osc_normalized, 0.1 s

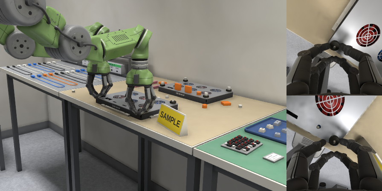R 443 -142 41, -2 -3 -100, 55 -83 2, 30, tips 17 -26 147, 18 20 146, -18 6 147, -18 -8 147. L 448 126 41, -3 0 -100, 55 -84 -2, 18, tips 19 17 146, 18 -17 146, -18 -5 145, -18 4 146. Base. Camera -273 -943 382, 65 71 -26, 74 -67 1

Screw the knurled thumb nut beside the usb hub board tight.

[-0.003, 0.006, -0.001, -0.001, 0.003, -0.095, 1.00, -0.002, 0.079, -0.043, 0.000, -0.100, -0.070, 0.000, -0.094, -0.088, 0.000, 0.095, -0.087, -0.005, 0.006, 0.000, -0.001, 0.000, -0.102, 1.00, 0.002, -0.003, -0.007, 0.000, 0.000, 0.000, 0.000, 0.000, 0.000, 0.000, -0.009, -0.003, 0.000, 0.000, 0.000]
